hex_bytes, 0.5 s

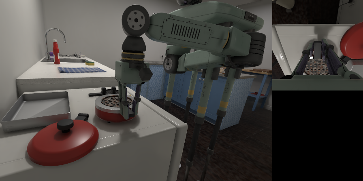R -7 178 377, 1 100 0, -88 1 -48, 24. Base. Camera 1094, 2 29 96, 100 -8 0

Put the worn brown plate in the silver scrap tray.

77E8CD624800800800FF8800800800
